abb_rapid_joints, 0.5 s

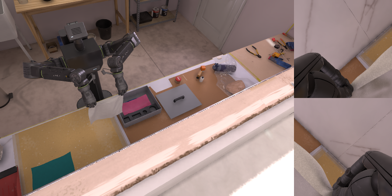R joints 137 25 -113 84 104 -70 53, 572 -85 328, 0 3 -100, 100 5 0, 0, tips 13 32 105, 18 40 105, 3 39 105, -10 38 102, -23 39 92. L joints 137 26 -112 83 103 -71 51, 572 86 335, 0 -3 -100, -100 6 0, 0, tips 13 -37 104, 18 -40 105, 6 -44 107, -11 -38 103, -23 -39 92. Torso joints 647. Base. Camera 1186 -141 1248, -46 33 -83, 50 87 7
T_ROB_R: MoveAbsJ [137.2,25.3,-113.5,83.7,103.7,-69.9,52.9], vmax, fine, tool0;
T_ROB_R: g_MoveTo 0.0;
T_ROB_R: Set_thumb [12.9,32.3,105.3];
T_ROB_R: Set_index [18.3,39.7,104.7];
T_ROB_R: Set_middle [3.0,38.5,105.4];
T_ROB_R: Set_ring [-10.2,38.5,102.1];
T_ROB_R: Set_little [-22.8,39.4,91.7];
T_ROB_L: MoveAbsJ [136.9,26.2,-112.1,83.2,103.4,-70.7,51.4], vmax, fine, tool0;
T_ROB_L: g_MoveTo 0.0;
T_ROB_L: Set_thumb [12.8,-37.5,103.9];
T_ROB_L: Set_index [18.4,-40.4,105.0];
T_ROB_L: Set_middle [6.2,-43.5,107.2];
T_ROB_L: Set_ring [-10.8,-38.3,102.6];
T_ROB_L: Set_little [-23.3,-39.3,91.7];
Set_torso [646.6];
Set_base [0.0,0.0,0.0];

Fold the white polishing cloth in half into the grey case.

T_ROB_R: MoveAbsJ [137.2,25.4,-113.5,83.7,103.7,-69.9,52.7], vmax, fine, tool0;
T_ROB_R: Set_thumb [16.8,64.9,88.1];
T_ROB_R: Set_index [14.8,22.5,95.9];
T_ROB_R: Set_middle [4.6,29.5,100.0];
T_ROB_R: Set_ring [-10.2,38.9,102.0];
T_ROB_R: Set_little [-22.7,39.4,91.7];
T_ROB_L: MoveAbsJ [137.0,26.1,-112.0,83.1,103.4,-70.8,51.5], vmax, fine, tool0;
T_ROB_L: Set_thumb [16.5,-64.3,88.8];
T_ROB_L: Set_index [15.7,-24.8,97.6];
T_ROB_L: Set_middle [3.9,-30.9,100.4];
T_ROB_L: Set_ring [-10.8,-39.1,102.6];
T_ROB_L: Set_little [-23.1,-40.1,91.7];
Set_base [-3.6,139.4,0.2];
